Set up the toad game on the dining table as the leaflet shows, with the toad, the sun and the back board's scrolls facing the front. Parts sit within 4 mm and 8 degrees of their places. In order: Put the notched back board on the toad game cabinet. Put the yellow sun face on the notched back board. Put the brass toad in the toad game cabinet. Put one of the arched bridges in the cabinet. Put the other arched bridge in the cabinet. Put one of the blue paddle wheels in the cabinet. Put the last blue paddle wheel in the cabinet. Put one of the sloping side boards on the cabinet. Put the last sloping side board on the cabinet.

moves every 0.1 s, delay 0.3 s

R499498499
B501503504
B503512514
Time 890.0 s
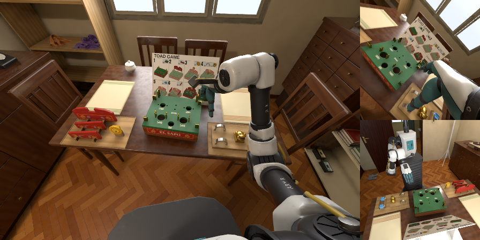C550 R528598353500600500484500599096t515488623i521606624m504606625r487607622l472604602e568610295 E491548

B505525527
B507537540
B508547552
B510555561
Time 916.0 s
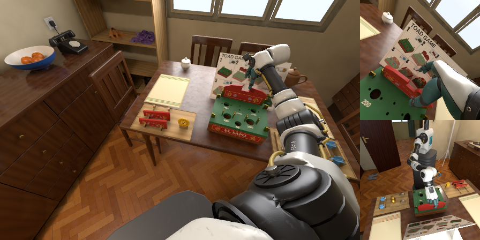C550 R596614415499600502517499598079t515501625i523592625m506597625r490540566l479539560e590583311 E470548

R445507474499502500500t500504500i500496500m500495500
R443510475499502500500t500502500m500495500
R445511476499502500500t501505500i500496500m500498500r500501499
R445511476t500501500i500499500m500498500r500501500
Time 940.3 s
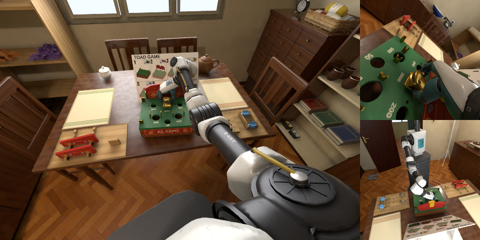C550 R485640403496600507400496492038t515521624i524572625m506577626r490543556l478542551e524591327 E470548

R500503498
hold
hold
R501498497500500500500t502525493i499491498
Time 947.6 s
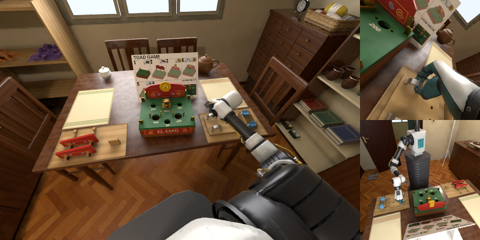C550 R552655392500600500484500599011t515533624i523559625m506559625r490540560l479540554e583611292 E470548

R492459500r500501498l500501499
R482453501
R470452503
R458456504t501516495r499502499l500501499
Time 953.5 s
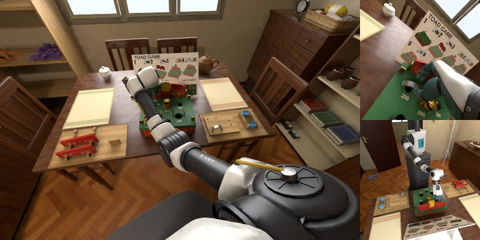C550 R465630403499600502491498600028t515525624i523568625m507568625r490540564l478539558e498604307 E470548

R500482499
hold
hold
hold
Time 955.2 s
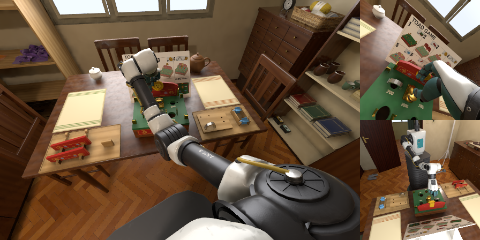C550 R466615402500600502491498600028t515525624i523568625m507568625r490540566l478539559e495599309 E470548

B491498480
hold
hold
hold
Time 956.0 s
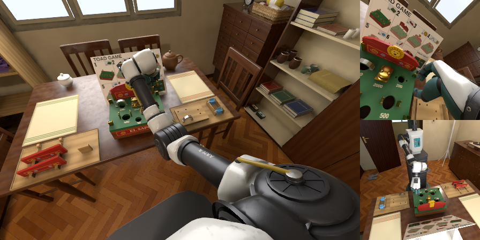C550 R465616403500600502491498600028t515525624i523568625m507568625r490540566l478539559e497598309 E470548

hold
hold
hold
R510501495500498500500t500497500i500503500m500503500
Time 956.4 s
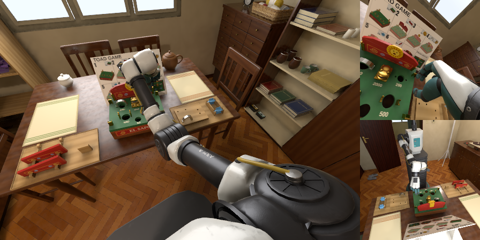C550 R465615403499600502491498600028t515525624i523568625m507568625r490540566l478539559e496599310 E470548

R521505492500497500500
R535509489500495500500
R542511486500493500500
R549513484499492499500
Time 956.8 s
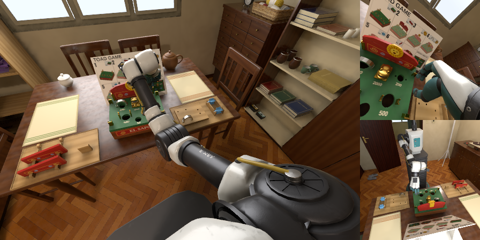C550 R467616402499600502489498599031t515524624i523570625m507570625r490540566l478539559e497599310 E470548

R551515483499491499500
R551516483499490500500
R550520484499490500500
R549524484499490500500
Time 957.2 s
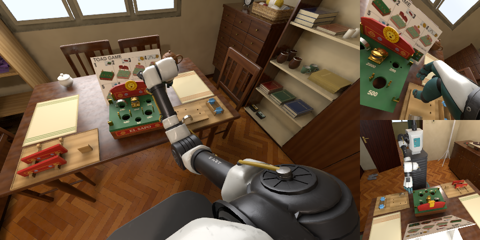C550 R484621397500600501480499598034t514522624i523571625m507571625r490540566l478539559e509610307 E470548

R545528485499491500500
R538531487
R529534490500498500500
R518531493
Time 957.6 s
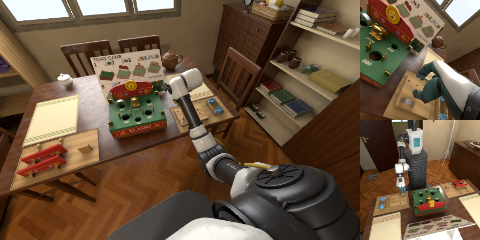C550 R504630391500600501467499594034t514522624i523571625m507571625r490540566l478539559e533620303 E470548

R509526496
R503517498
R500510499
R499503500
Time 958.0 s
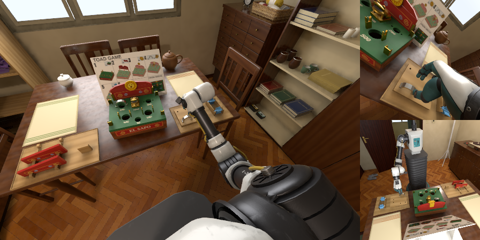C550 R514643388500600500464500593034t514522624i523571625m507571625r490540566l478539559e550623296 E470548

hold
hold
hold
R499508499500500499500t501506500i500495500m500495500
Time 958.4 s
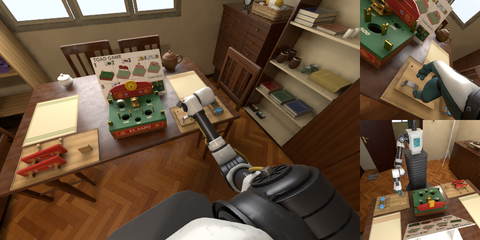C550 R515648388499600500464500593034t514522624i523571625m507571625r490540566l478539559e552624294 E470548

R499517499
R499519499t500506500i500495500m500495500
R500513499t500505500i500495500m500495500
R500507498t500504500i500495500m500495500
R500502498t500504500i500495500m500495500
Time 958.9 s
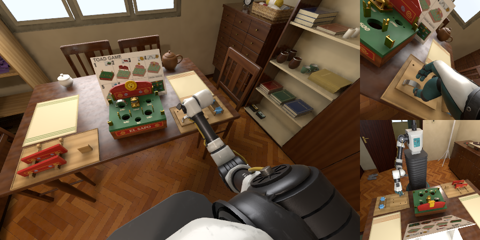C550 R514652388500600500464500593025t515527625i523567625m507567625r490540566l478539559e550625294 E470548

Rt500505500i500495500m500495500
Rt500503500i500495500m500495500
Rt500502499i500499499m500499499
Rt501509497i499497498m499497498r500500499
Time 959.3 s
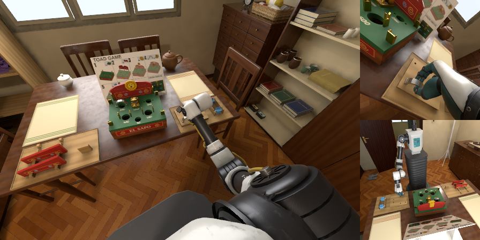C550 R514655388500600500464500593015t515532625i524561626m507561625r490540566l478539559e550626292 E470548

Rt501516495i499494498m499494497r500500497l501500497
Rt502519494i499492498m499492497
Rt501517494i499491497m500492496r500500497
Rm500491496r500500497l501501498
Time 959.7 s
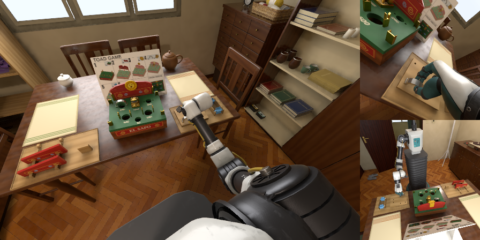C550 R514655388500600500464500593013t515533624i523560625m506560625r490540565l478539559e550626292 E470548

Ri498491497l501501498
Rr500500497l500501498
hold
R499492499r500501497l500500498
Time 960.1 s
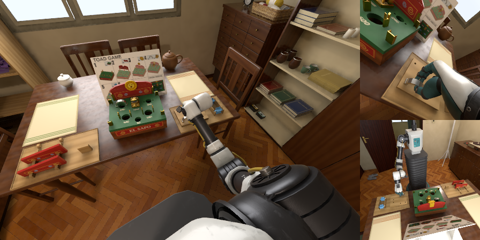C550 R514655388500600500464500593011t515534624i524559625m507560625r490540561l479540555e550626292 E470548

R499482499
R497469500r500501498l500501498
R493459502
R482455506
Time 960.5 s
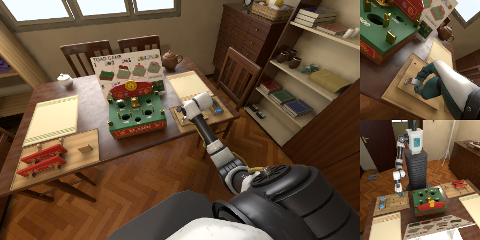C550 R514654388500600500464500593011t515534624i523559625m507560625r490541558l479540553e550626292 E470548

R469456511r500501499l500501499
R457463516500501500500
R449472520500502499500
R444481521500502499500r499501499
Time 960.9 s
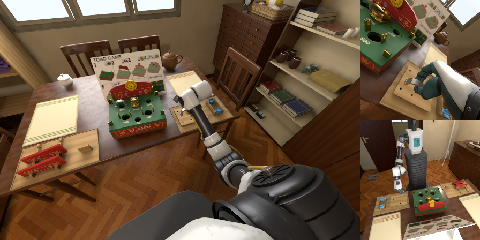C550 R510639390500600500464500593011t515534624i523559625m507560625r490541557l478541552e547623298 E470548

R443488521501502499500
R444492521
R444495522501502500500
R444497522501502500500
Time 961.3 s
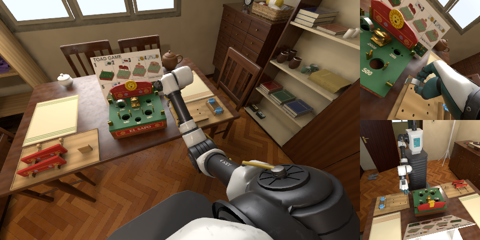C550 R490630398501600500466501594011t515534624i523559625m507560625r490542556l478542551e524616306 E470548

R446500521502502500500
R453504517502502500500
R465508513
R479510508
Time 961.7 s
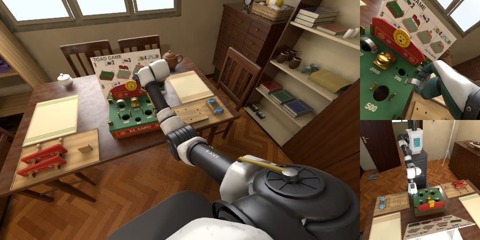C550 R468629407501600500468501595011t515534624i523559625m507560625r490543555l478542551e505603312 E470548

R491509503
R499506500
R501503498
hold
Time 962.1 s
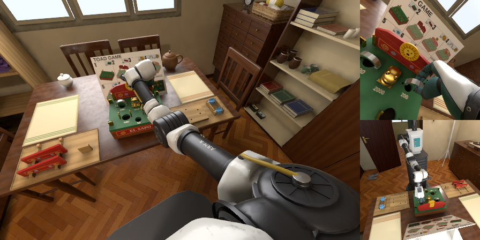C550 R456632412502600501469500595011t515534624i523559625m507560625r490543555l478542551e496590316 E470548

hold
hold
hold
hold
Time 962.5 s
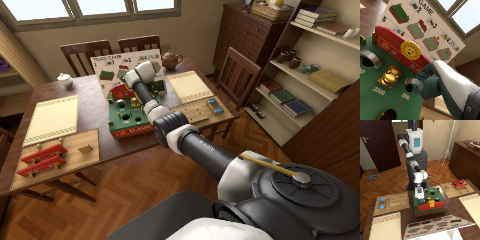C550 R456634412501600501470499595011t515534624i523559625m507560625r490543555l478542551e496590316 E470548

R501500498501501502500
R502501498502502503500
hold
R500500499
R500501498
R500502498
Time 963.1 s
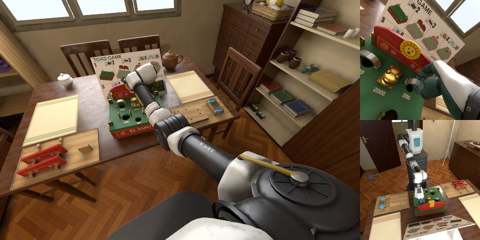C550 R456635412499600503471497596011t515534624i523559625m507560625r490543555l478542551e497592315 E470548

R500503498
R500504499
R500504499
R500504499
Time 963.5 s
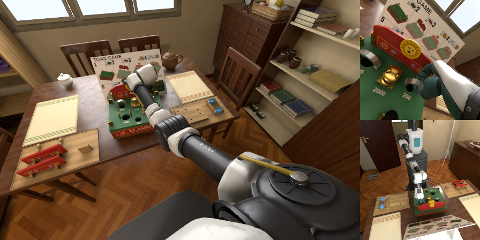C550 R456636412499600503471497596011t515534624i523559625m507560625r490543555l478542551e497593314 E470548

R500504498
R500503498
hold
hold
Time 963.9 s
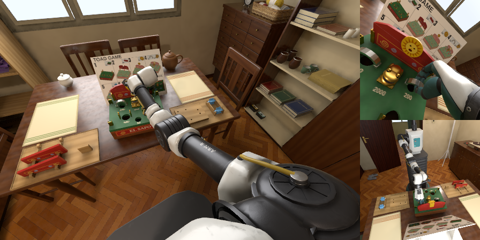C550 R456638412499600503471497596011t515534624i523559625m507560625r490543555l478542551e497593314 E470548

Rt502513496i499493498m499493497
Rt501504499i500498499m500498499
R500498498t500499500i500501500m500501500
Rt500497500i500503500m500503500
Rt500495500i500505500m500505500
Rt500492500i500508500m500508500r500499504l501498503
Rt500495500i500506500m500506500l500499503
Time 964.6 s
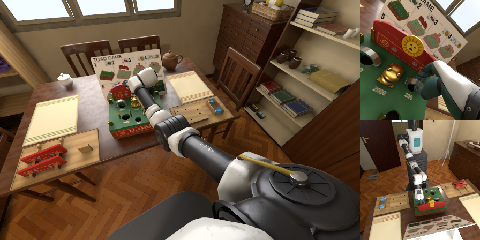C550 R456639412499600503471497596013t515532624i524560625m507560625r490543555l478542551e497593315 E470548

Ri500503500r500498507l501498505
R499497499r500499504l500499503
hold
Rr500500502l500500502
